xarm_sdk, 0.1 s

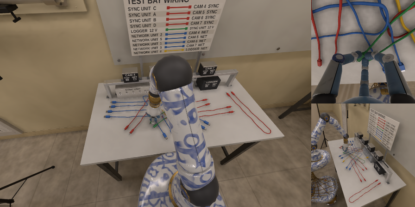R 455 96 831, -5 9 -99, -70 -72 -3, 6, tips 0 -12 145, 9 8 142, -4 9 143. Base. Head -8 50. Camera 17 141 1524, 64 -9 -77, -14 -99 0
arm.set_servo_cartesian([455.2, 96.0, 831.5, -178.5, 5.7, -44.1])
arm.set_gripper_position(39)
arm.move_thumb(0.0, -12.0, 145.3)
arm.move_index(8.9, 8.1, 141.8)
arm.move_middle(-4.0, 8.8, 143.4)
base.move(0.0, 0.0, 0.0)
head.move(-8.0, 50.0)

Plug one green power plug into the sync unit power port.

arm.set_servo_cartesian([459.0, 95.5, 853.2, -178.8, 6.1, -38.6])
arm.set_gripper_position(0)
arm.move_thumb(0.0, 7.1, 134.2)
arm.move_index(-4.4, -2.3, 132.5)
arm.move_middle(12.4, -7.8, 128.4)
